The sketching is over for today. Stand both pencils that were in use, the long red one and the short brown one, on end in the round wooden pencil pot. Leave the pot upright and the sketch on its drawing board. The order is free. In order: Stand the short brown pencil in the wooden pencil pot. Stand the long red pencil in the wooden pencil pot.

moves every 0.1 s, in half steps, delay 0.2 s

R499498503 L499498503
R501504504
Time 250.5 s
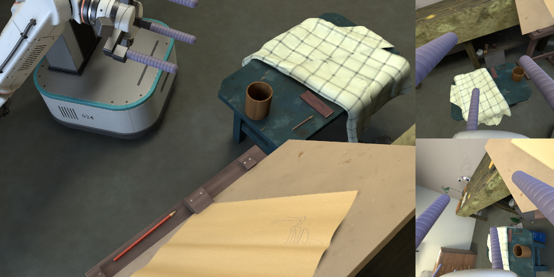C557 R489631388595515471468522408116e359691401 L545652529549531418414498448116e472635670

R507512508503502503500 L498498501
R518528515508504506500
R531546523512508509500
R542568530517510513500
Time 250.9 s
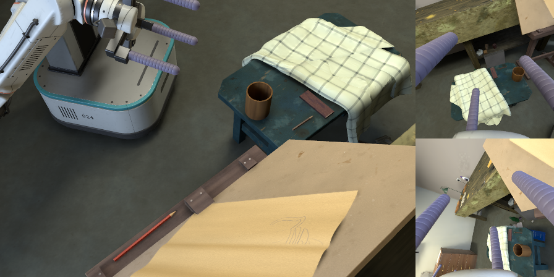C557 R490633389594517470467523408116e359691401 L545652529549531418414498448116e472634670

R554586538520512516500
R559596543524514519500
R563600546526514519500
R563598546526514519500
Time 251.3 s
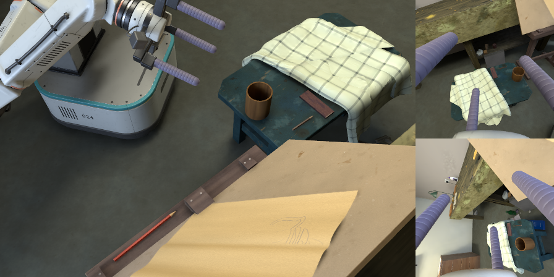C557 R502653397588533466455533417116e365681397 L545652529549531418414498448116e472634670

R561600547526514519500
R561598548526514519500
R561598548526514519500
R561598548526514519500
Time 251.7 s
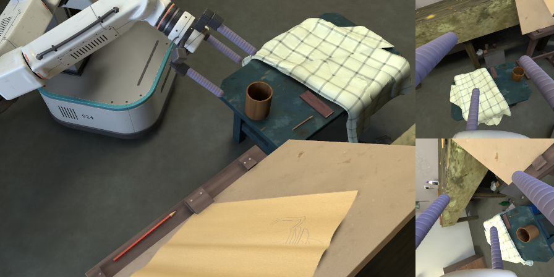C557 R516675407578552465441540430116e378665394 L545652529549531418414498448116e472634670

R561600547524514519460
R559600547523514517460
R559598547525514517460e606466518
R561598547525514517460e610482523
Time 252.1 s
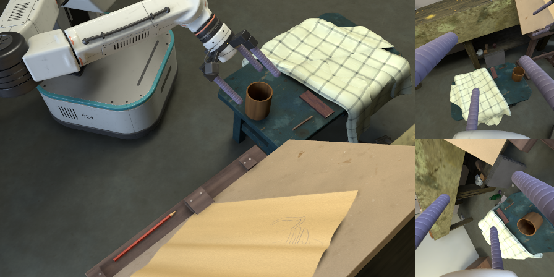C557 R530698418565568467428542445114e400650396 L545652529549531418414498448116e472634670

R561598547525514517460e609496528
R561598548525512517460e606510531
R561596548527512516460
R562596550527514516483 L498498501
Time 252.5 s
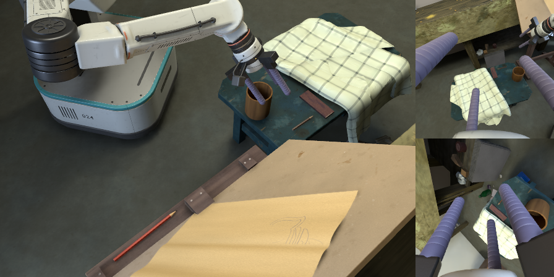C557 R542718426553580474418541459057e418648400 L545652530549531418415498448116e472634670

R562594550527514516500
R559592547524512515500
R557592542522512514500
R549584532517510511500
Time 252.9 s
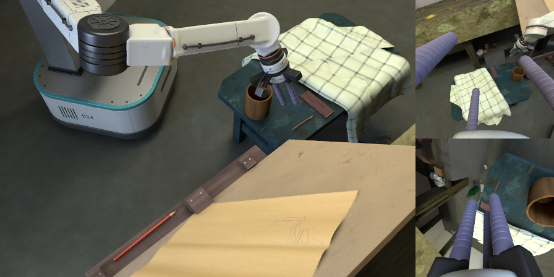C557 R557742439538592486409534478026e445656412 L545652530549531418414498448116e472634670

R539570520511508507500
R525550510506504504500
R516534503
R508516499
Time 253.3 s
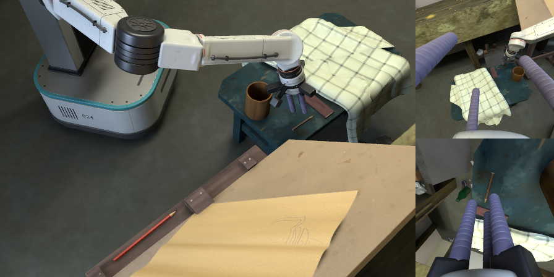C557 R565759444530595492405528486026e457666422 L545652530549531418414498448116e472634670

R502504499501500497500
hold
hold
hold
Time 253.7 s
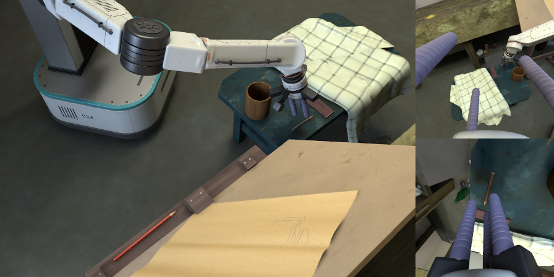C557 R566761444530595493405529487026e458668423 L545652530549531418414498448116e472634671

hold
hold
R497494499
hold
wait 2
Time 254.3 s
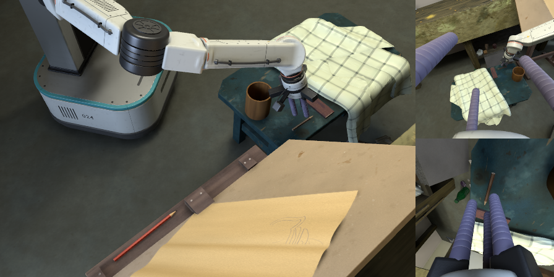C557 R566761444530595493405529487026e458668422 L545652530549531418414498448116e472634670

R504506499502500506500
R506512498502500512500
R504516499504500518500
R502518499506500523500
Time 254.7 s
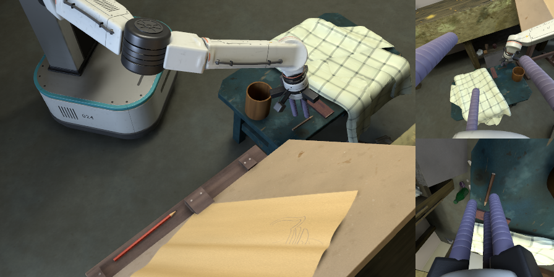C557 R567762444527596494404526487026e459668423 L545652530549531418414498448116e472634670

R500520500505500528500
R496524501505500528500
R496528501505500521500
R496528501505500513500
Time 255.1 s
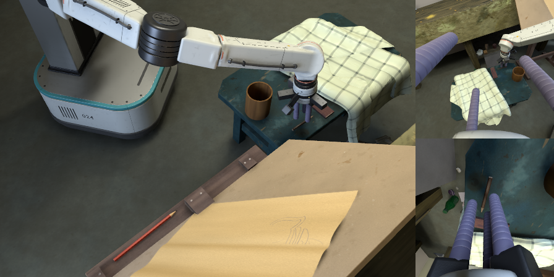C557 R567768444506600498401506487026e469674437 L545652530549531418414498448116e472634670

R498524501502500506500
R497516499
R498512501
R499506498
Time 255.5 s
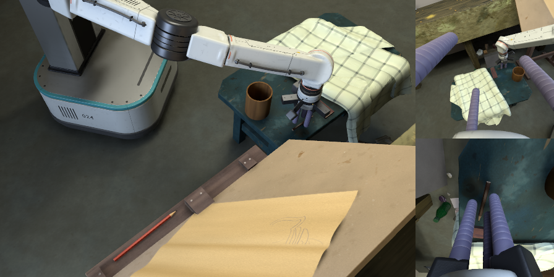C557 R567773444500600500401500487026e473679445 L545652530549531418414498448116e472634670

R498504501
R498502501
R498502501
R498502501500500500487
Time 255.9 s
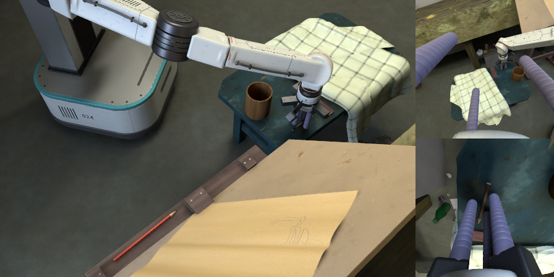C557 R567775444500600500401500487026e473681446 L545652530549531418414498448116e471634671

R498502501
R496502499
R496502499
R498502501500500500495
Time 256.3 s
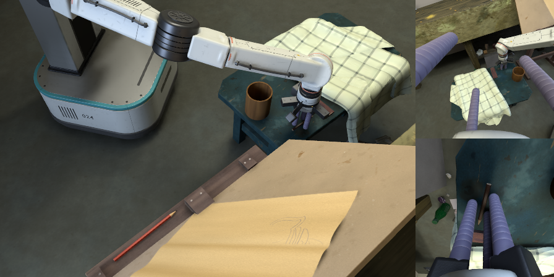C557 R567776444500600500401500487020e473682446 L545652530549531418414498448116e472634671

R498502501500500500496
R498506501500500500497
hold
R493504498
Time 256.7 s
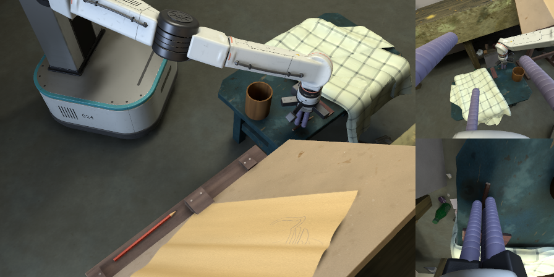C557 R567775444500600500401500488010e473682446 L545652530549531418414498448116e472634670

R490504495500498500507
R482504491500492500500
R476504487500482500500
R476506485501468502500
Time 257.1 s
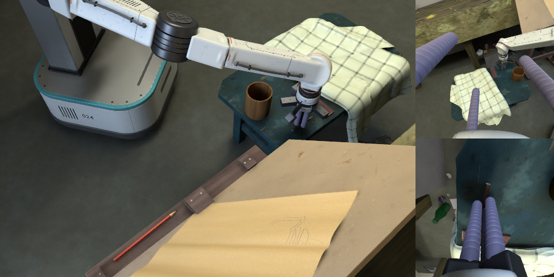C557 R566775443501600500401501485010e472681443 L545652530549531418414498448116e472634671

R476506485501454502500
R476506487500444500500
R479506488500440500500
R481506488499438503500
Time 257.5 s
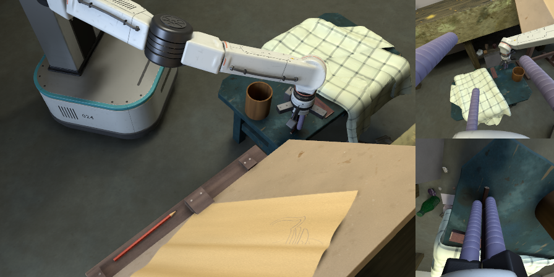C557 R562775441501600500411501455010e469678437 L545652530549531418414498448116e472634670

R481506488499436503500
R480506486500438500500
R480506486500438500500
R481506488500436500500
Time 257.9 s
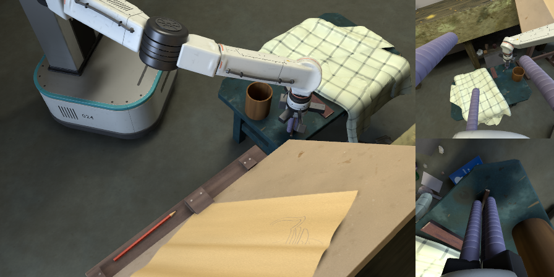C557 R559775439500600500436500423010e467677435 L545652530549531418414498448116e472634670

R483506489500436500500
R483506487501438502500
R481506488501438502500
R481504488500438500500
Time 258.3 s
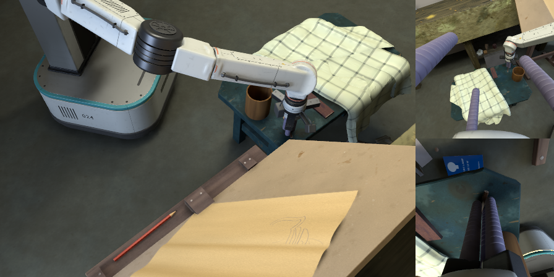C557 R556775436500600500484500401010e464676430 L545652530549531418414498448116e472634670

R483504489498438501500
R483504489498438501500
R483506489500438500500
R483506487501438502500
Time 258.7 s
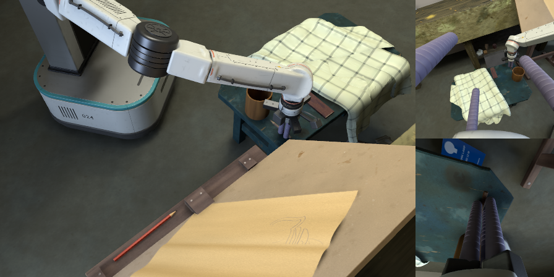C557 R553775434501600500524500403010e462675427 L545652530549531418414498448116e472634670

R481504488499440503500
R478506486498450501500
R478506485500462500500
R478506486501476502500
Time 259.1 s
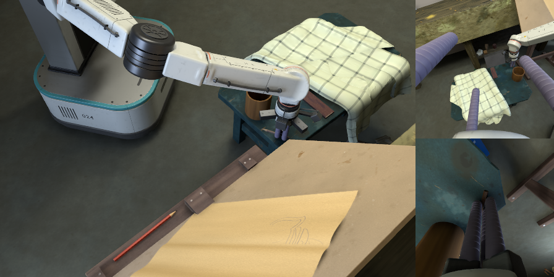C557 R550775431500600500564500423010e460674424 L545652530549531418414498448116e472634670

R482506490
R485506493500496500500
hold
hold
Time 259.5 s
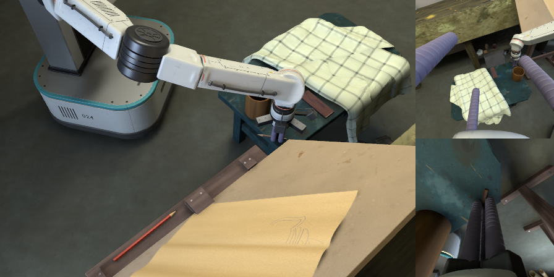C557 R546775429501600500575500434010e456672421 L545652530549531418414498448116e472634670

hold
R500498500500500500500
hold
hold
hold
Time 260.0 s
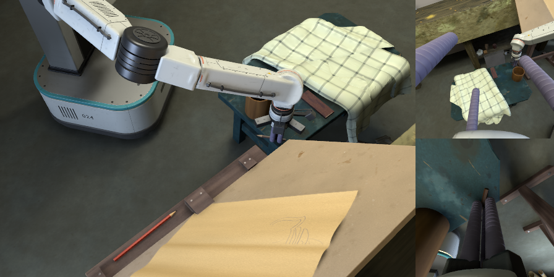C557 R546775429501600501575500434010e456672420 L545652530549531418414498448116e472634670

R498498501
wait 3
R500498500500500500518
hold
hold
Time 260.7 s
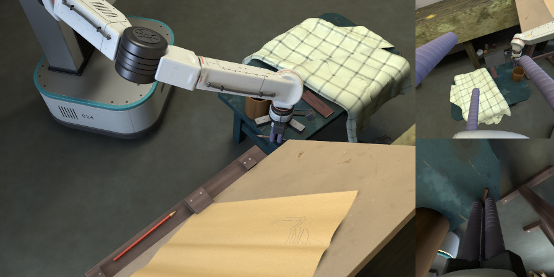C557 R546775429501600501575500434010e456672420 L545652530549531418414498448116e472634670

hold
hold
R498500501501500496500
R494502500500498489500
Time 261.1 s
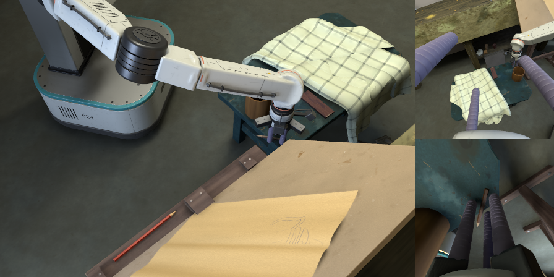C557 R546775429500600501575500434028e456672420 L545652530549531418414498448116e472634670

R491502499501494478500
R490498501501492466500
R487496505502490457500
R487494507503486448500
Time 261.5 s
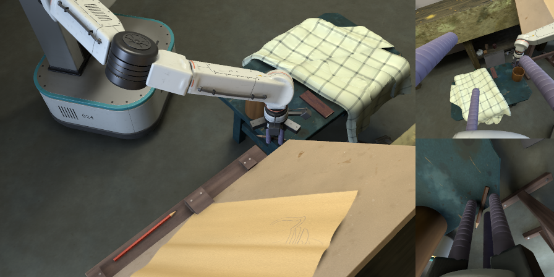C557 R545776429512599501577491436028e451672416 L545652530549531418414498448116e472634670

R487494507504484444500
R486496507504486444500
R487496507505486447500
R489498506504488456500
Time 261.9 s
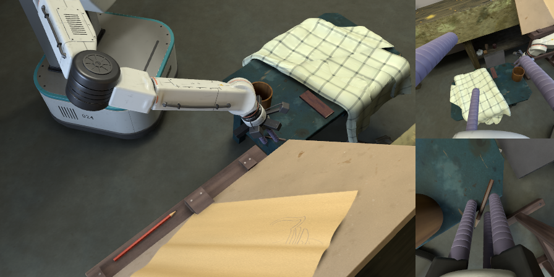C557 R542775430553585507572459444028e425675400 L545652530549531418414498448116e472634671

R489498504503490465500
R493498505502492470500
R492498503502494474500
R492500503503494478500
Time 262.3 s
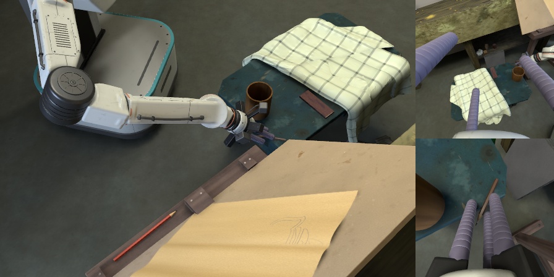C557 R540775431572569513564443448028e415681397 L545652530549531418414498448116e472634670

R494498502502494482500
hold
R500496500499500496472
hold
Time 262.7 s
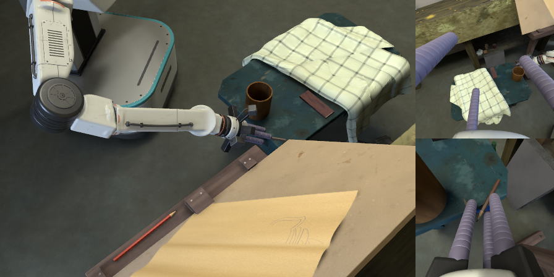C557 R539775431580557518557435450028e406689397 L545652529549531418414498448116e472634670

hold
hold
hold
hold
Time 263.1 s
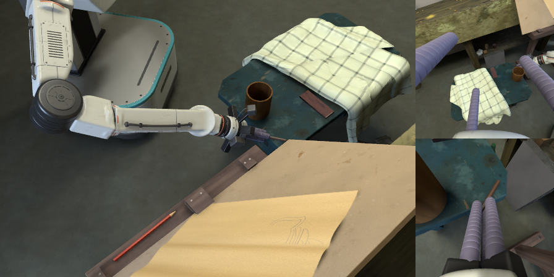C557 R539775431581557517557435450009e405690397 L545652529549531418414498448116e472634670

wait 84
R498488501
R496474499
R495458498504504501500
R494442496511512500500
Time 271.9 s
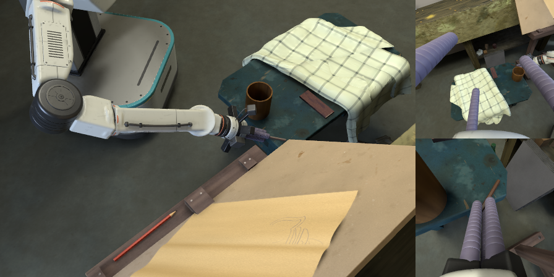C557 R539773431581557517557434450009e405688396 L545652529549531418414498448116e472634670

R496432501525528504500
R497428503538542506500
R496436508545548508500
R497444510547550507500
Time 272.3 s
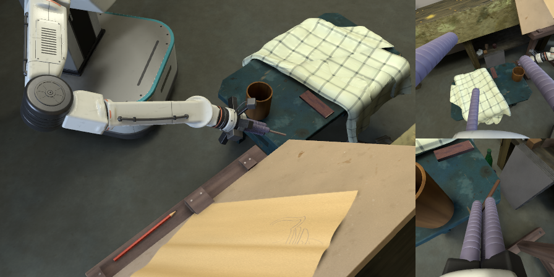C557 R538763431581557514551441438009e401685395 L545652529549531418414498448116e472634670

R499448515548550509500
R498452518548550509500
R497454522548550509500
R497456529549552508500
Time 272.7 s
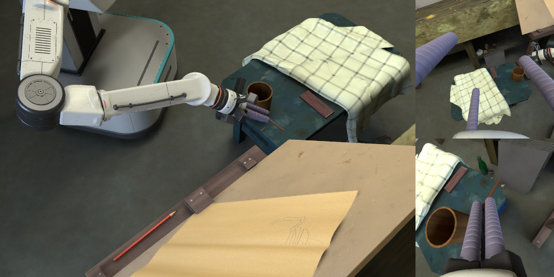C557 R537750433581559504525472407009e399684395 L545652529549531418414498448116e472634670

R499456532549552508500
R500458536547552507500
R501458540546552505500
R501456540546552505500
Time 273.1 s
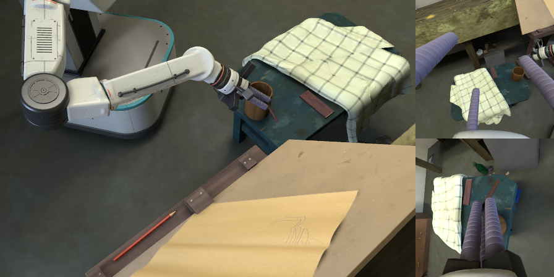C557 R537739439576565495482513402009e405684395 L545652529549531418414498448116e472634670

R501458540546552503500
R503462539546554503500
R504468535546554503500
R502472531544554504500
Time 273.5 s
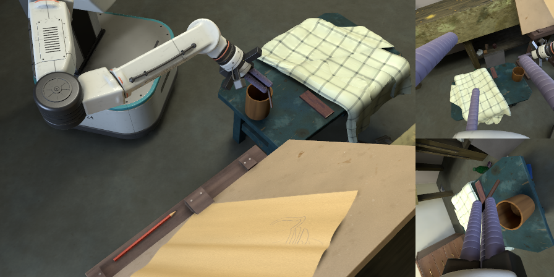C557 R537732447571570490450540423009e412685397 L545652530549531418414498448116e472634670

R499480528544554504500
R500486523544554504500e538518517
R498498518542552506500
R496510514539546508500
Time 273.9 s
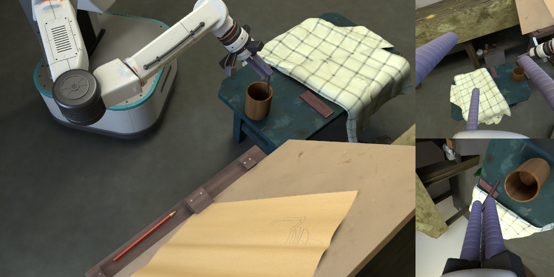C557 R538726455563577487423558473009e423687401 L545652530549531418414498448116e472634670

R499514509527532503500
R499516503513518502500
R498510501
hold
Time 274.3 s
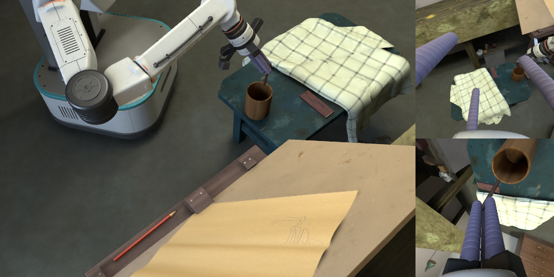C557 R537728457556582489418557509009e426690403 L545652530549531418414498448116e472634670

hold
R498498501
hold
hold
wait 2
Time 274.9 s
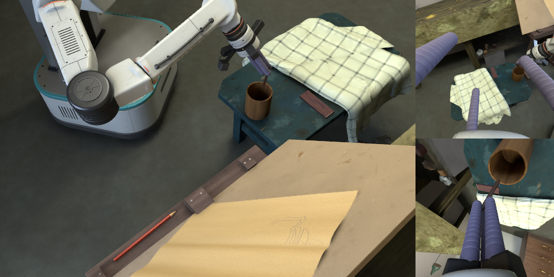C557 R537729457556582489419557513009e427690403 L545652530549531418414498448116e472634670

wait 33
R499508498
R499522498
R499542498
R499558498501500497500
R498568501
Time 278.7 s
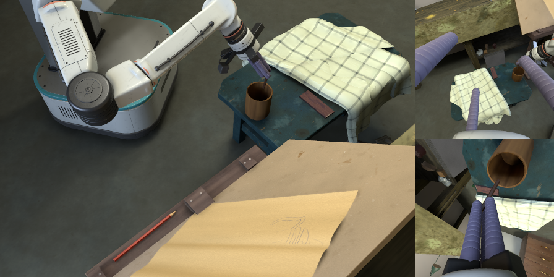C557 R537734457555582489418557512009e426692403 L545652530549531418414498448116e472634670

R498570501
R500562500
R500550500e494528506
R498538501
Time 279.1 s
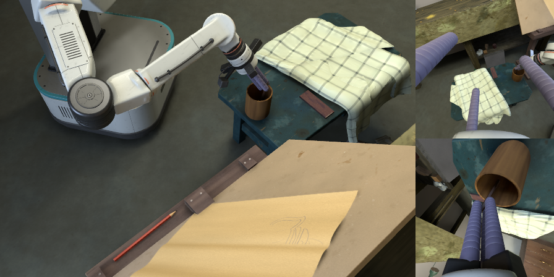C557 R537749457556582489419557513009e424698404 L545652530549531418414498448116e472634670

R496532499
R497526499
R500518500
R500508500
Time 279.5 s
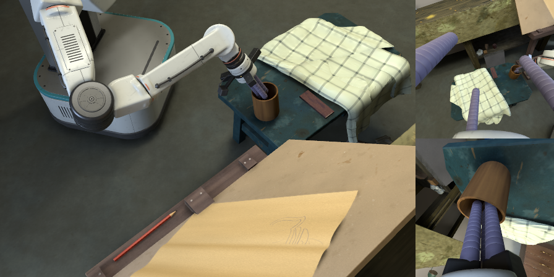C557 R537757457556582489419557513009e423702405 L545652530549531418414498448116e472634670

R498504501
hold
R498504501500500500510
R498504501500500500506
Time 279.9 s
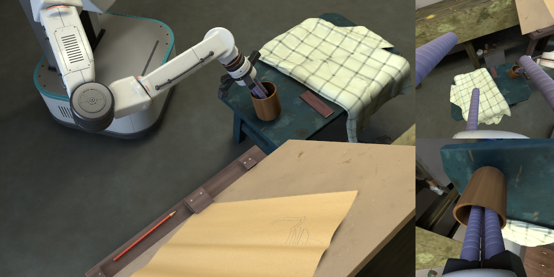C557 R537758457557582489419558513009e423702405 L545652530549531418414498448116e472634670

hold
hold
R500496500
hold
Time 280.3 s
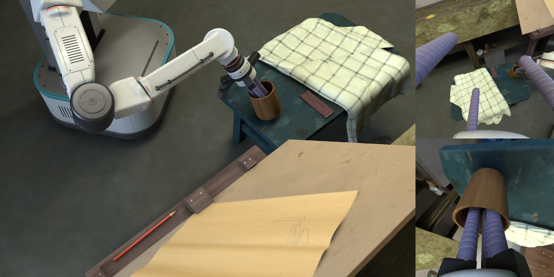C557 R537759457557582489419558513015e423702405 L545652530549531418414498448116e472635670

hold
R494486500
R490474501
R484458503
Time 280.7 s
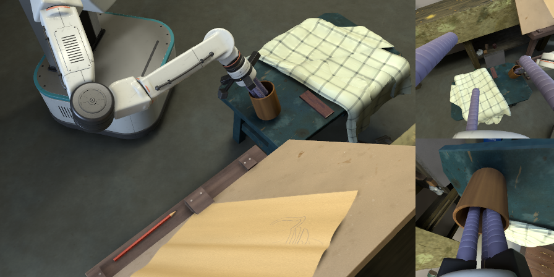C557 R537758457557582489419558513015e422702405 L545652530549531418414498448116e472634670

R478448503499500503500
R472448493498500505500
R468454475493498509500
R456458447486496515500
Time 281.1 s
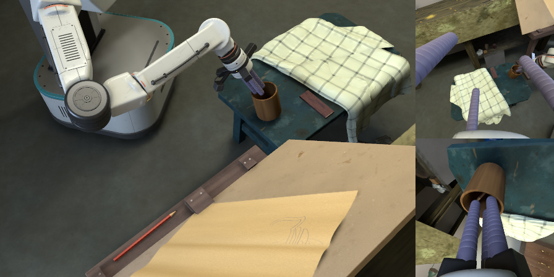C557 R533749457556582489419557512015e421698403 L545652530549531418414498448116e472634670

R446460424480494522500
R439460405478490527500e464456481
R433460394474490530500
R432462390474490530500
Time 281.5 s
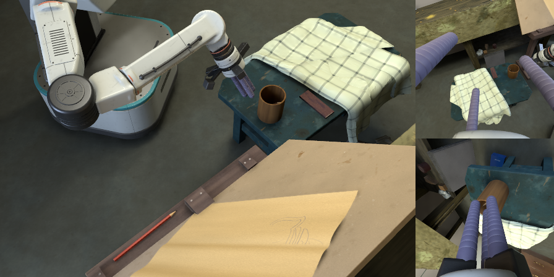C557 R523740444546587481412547503015e416689399 L545652530549531418414498448116e472635670

R431460388474490530500
R431460388474490530500
R432460390475490532527
R433458392475490532500
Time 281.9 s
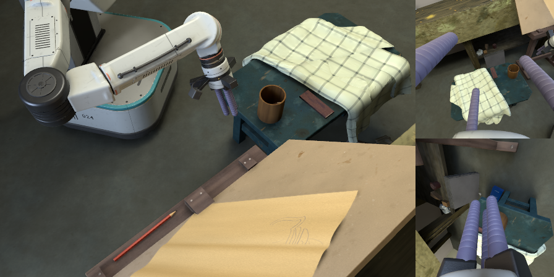C557 R509732420529590467404526488015e406679395 L545652530549531418414498448116e472634670

R432454390475490532500
R430452391475492532500
R431452393476492534500
R432452390476492536500
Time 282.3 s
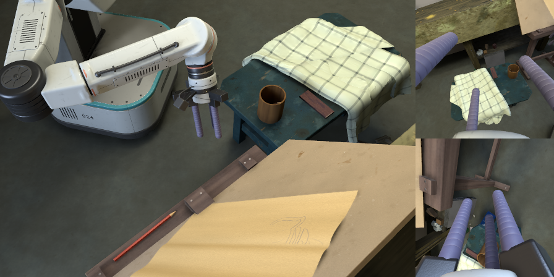C557 R493722393510587451403498477042e394671393 L545652529549531418414498448116e472634670

R432454390476490536500
R432456390476490536500
R431458388476490536500
R434464390477490538500
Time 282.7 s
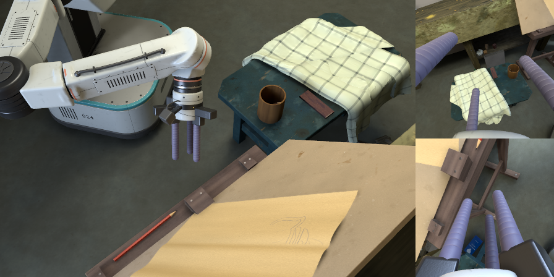C557 R478712370493578437409469473042e386668393 L545652529549531418414498448116e472634670

R440472394477492538500
R451482407480492533500
R461492425484494527500
R477502451487496517500
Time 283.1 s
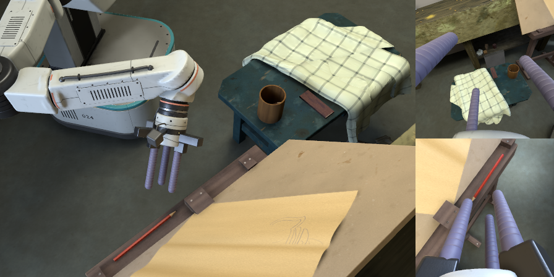C557 R466707347479564426422443473042e381669394 L545652529549531418414498448116e472634670

R488508472493498509500
R496504489
hold
hold
